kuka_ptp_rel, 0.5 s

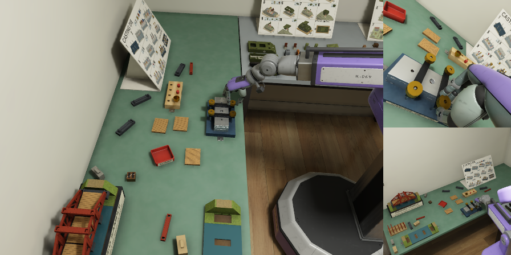R joints 16 76 29 6 -40 -9, 635 -142 79, -1 1 -100, 98 -18 -1, 17, tips 15 31 122, 24 63 123, 6 63 122, -8 28 65, -17 31 57. Torso joints 702. Base. Camera 757 807 975, 3 -66 -75, -100 -7 2

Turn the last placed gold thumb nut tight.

PTP_REL {A1 -10.37, A2 1.06, A3 44.9, A4 -35.99, A5 -26.21, A6 76.37}
GRIP(1.8)
SET_thumb({thumb_x -0.5, thumb_y 1.1, thumb_z -1.0})
SET_index({index_x -0.2, index_y -1.3, index_z 0.1})
SET_ring({ring_x 0.2, ring_y 1.5, ring_z -2.4})
